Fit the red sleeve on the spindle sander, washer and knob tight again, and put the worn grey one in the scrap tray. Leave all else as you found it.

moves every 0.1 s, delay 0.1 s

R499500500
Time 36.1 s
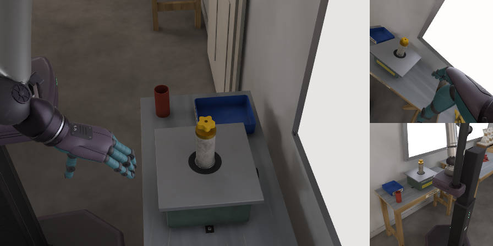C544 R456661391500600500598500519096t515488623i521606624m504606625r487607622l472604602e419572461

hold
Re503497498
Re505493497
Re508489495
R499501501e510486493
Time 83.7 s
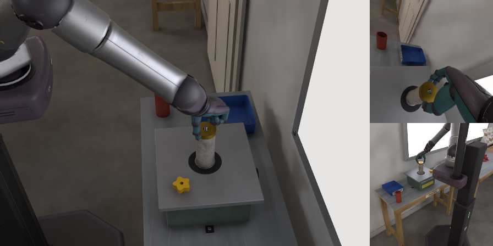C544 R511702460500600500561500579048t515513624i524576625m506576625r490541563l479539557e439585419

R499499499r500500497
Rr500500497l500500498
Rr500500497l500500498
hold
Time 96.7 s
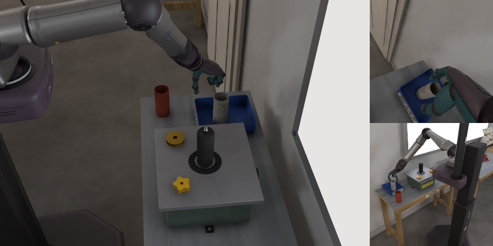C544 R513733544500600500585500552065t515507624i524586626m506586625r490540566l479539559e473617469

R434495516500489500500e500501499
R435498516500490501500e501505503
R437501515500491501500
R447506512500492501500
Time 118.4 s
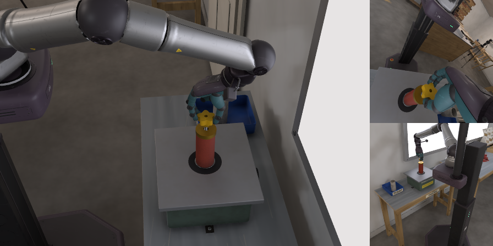C544 R511691460500600500409500541037t515520624i524572625m506572625r490543556l478542551e460603434

R500505500
R500507500
R499507500
R499507500
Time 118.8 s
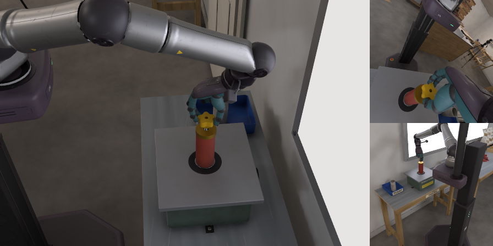C544 R511693460500600500409500541037t515520624i524572625m506572625r490543556l478542551e461604434

R498506500
hold
R499502501
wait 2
R499502501500506500500
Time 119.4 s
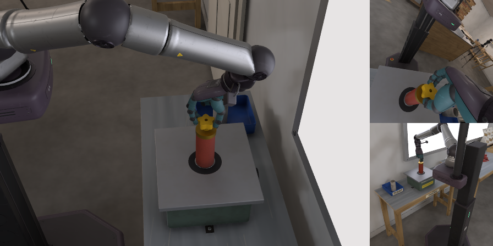C544 R511695460500600500409500541037t516520624i524572625m506571625r490543556l478542551e461605434

R499502501500513500500
R499501501500524499500
R499502501500534499500
R499502501500548499500
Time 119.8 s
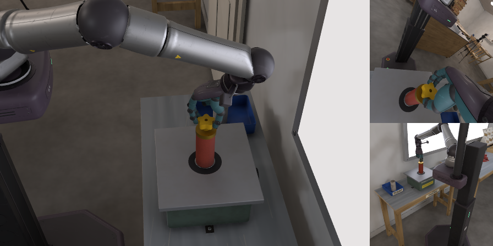C544 R511695460500600500414500552037t516520624i524572625m506571625r490543556l478542551e460604432

R499502501500558500500
R499501501501565500500
R499501501501568500500
R499501501501569499500
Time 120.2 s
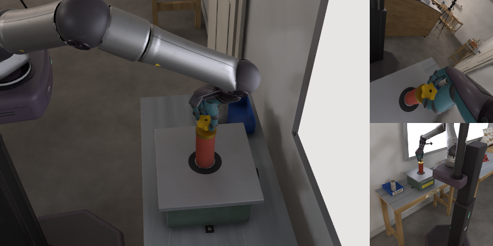C544 R511695460500600499450501586037t516519624i524571625m506571625r490543556l478542551e452598424

R499501501501569499500
R499501500500569499500
R498501500500569500500i498491498m500492497
R498501501500569500500
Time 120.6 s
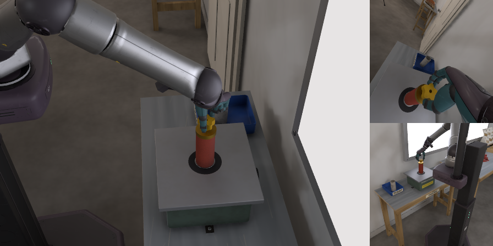C544 R511695460500600500534500594037t515518624i524570625m506570625r490543556l478542551e439586419

R498501501501569499500
R498501501500569499500
R498501501500568499500e510472560
R498501501500567500500t505523495e516476573
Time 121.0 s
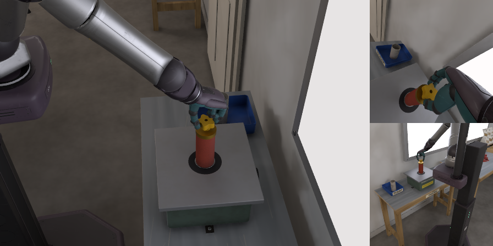C544 R511695460500600500591500542037t513519624i523570625m506570625r490543556l478542551e435575428

R498501501499567500500e518484575
R499500500499567500500
R499500501499568500500t507523495
R498500501499568500500
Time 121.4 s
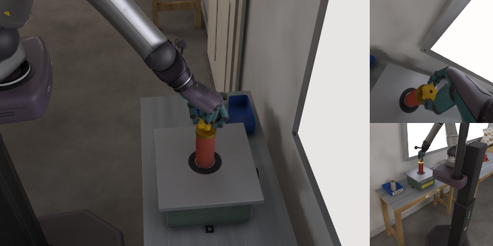C544 R512695460500600501597500476037t513519624i523570625m506571625r490543556l478542551e440568451

R498501502500568501500
R498501502500568501500
R498501503500569501500
R498501503500569501500
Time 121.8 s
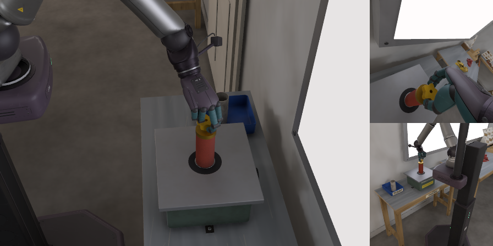C544 R511695459501600500544500410037t514519624i523570625m506571625r490543556l478542551e448573461

R498501503500569501500
R499501503501568500500
R499501502501568500500
R499501502501568500500t505521495i498488497m500489497
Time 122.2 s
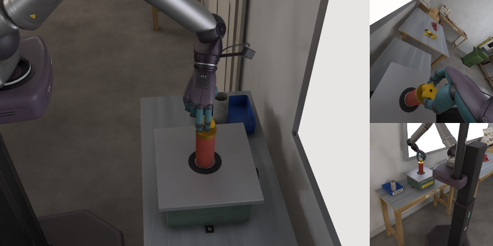C544 R511695459501600499467500406037t515520624i524572625m506572625r490543556l478542551e457583464

R500501502501567500500e520539472
R500501502501559500500e514536461
R500500501501547500500t502516497i499490498m500491498e509531458
R500500500501532500500t500506499i500496499m500497499
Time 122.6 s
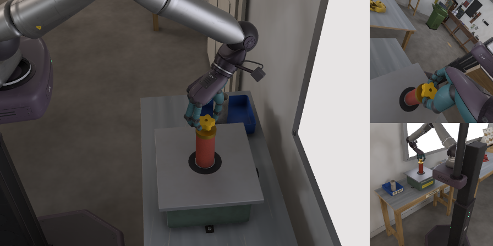C544 R511695460501600499411500454037t518521624i523573625m506572625r490543556l478542551e463595457

R500500500501519500500t499499500i500501500m500501500
Rt499497500i500503500m500503500
Rt500495500i499504500m500504500
Rt499493500i500507500m500507500r500498503l501498502
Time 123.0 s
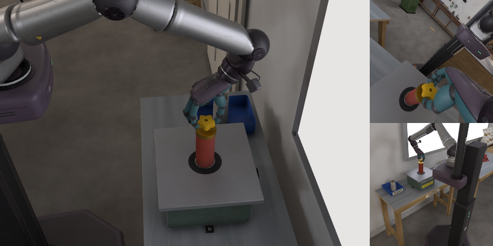C544 R511695460500600500402500480040t517519624i524574625m506574625r490543556l478542551e464599450

Rr500498506l500498505
Rt498498500i500503500m500503500r500498506l500499504
Rr500500502l500500502
Rt499500500i500499500r500500502l500500502
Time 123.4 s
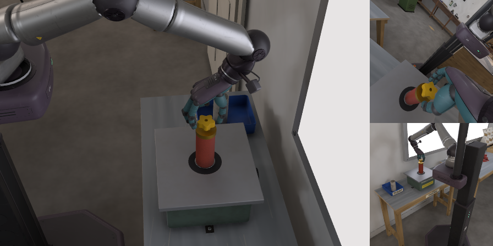C544 R511695460500600500402500482053t516513624i523581625m506581625r490540560l478540555e464599449

Rr500500502
R498500499
Rr500500502l501500502
Rr500500502
Rr500500502
Rl500500501
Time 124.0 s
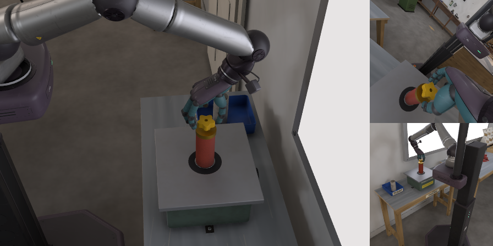C544 R511695460500600500402500482053t515513624i523581625m506581625r490540565l479540559e464599449

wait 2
R499499500500494500500
R499499500500485500500
R499499500500467500500
R499499500500451500500
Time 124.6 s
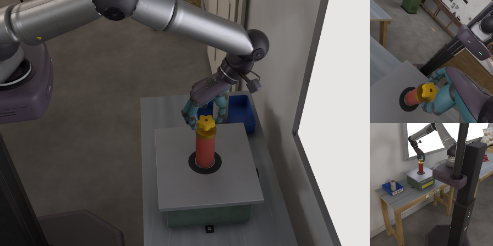C544 R511695460500600500403500476053t515513624i523581625m506581625r490540566l479539559e464599450

R499499500500440500500
R499499500499435500500
R499499500499434500500
R499498500499433500500
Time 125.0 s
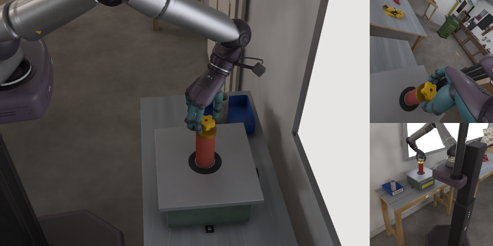C544 R511695460500600501428501431053t515513624i523581625m506581625r490540566l479539559e461592453

R499498500500433500500
R499499500500433500500
R498499500500434500500
R498499500500434499500
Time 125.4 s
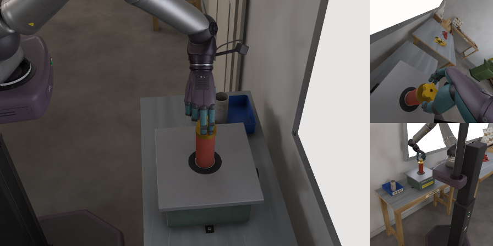C544 R511695459500600500497500400053t515513624i523581625m506581625r490540566l479539559e454582452

R498499500500434499500
R498499500500434500500
R498499500500434500500
R497499500500434500500e474493465
